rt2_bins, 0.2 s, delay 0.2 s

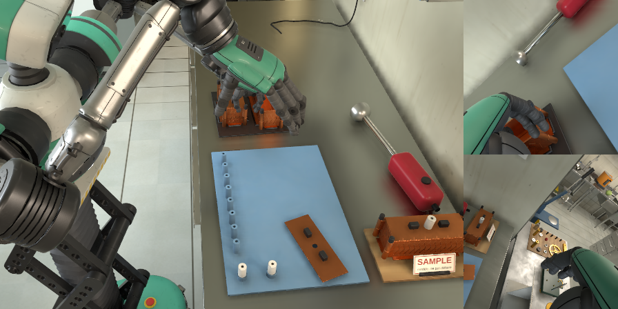R 480 -131 578, 0 0 -100, 100 0 0, 96, tips 15 -12 123, 21 106 124, 4 106 125, -13 107 122, -28 104 102. L 388 466 138, -2 8 -100, -94 -34 -1, 39, tips 15 -20 125, 24 -73 125, 6 -74 125, -10 -40 66, -21 -38 58. Base. Camera 533 -667 990, -12 72 -68, 98 18 1

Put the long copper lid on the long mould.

0 128 128 128 128 128 128 0 128 128 128 128 128 128 128 128 128 128 128 128 128 128 128 151 91 122 127 127 134 154 128 128 128 128 128 128 128 128 128 128 128 128 128 128 128 128 128 128
